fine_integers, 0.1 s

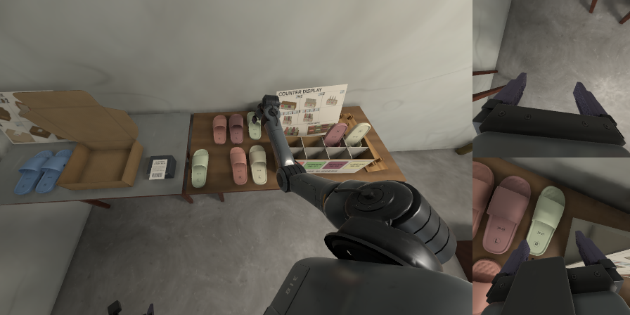R 541 -655 893, 34 -31 -89, -29 -93 22, 94. L 326 328 867, 35 14 -93, -48 -82 -30, 94. Base. Head -49 60. Camera 204 -50 1586, 33 -37 -87, -75 -66 0
54135,-65487,89254,27917,-3561,5537,9400,32599,32779,86693,-27584,8072,-4412,9400,0,0,0,-8476,10505

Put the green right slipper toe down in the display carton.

54715,-64791,87471,27888,-7300,5318,9400,32592,32779,86693,-27588,8071,-4411,9400,-19,8,-1,-8469,10507
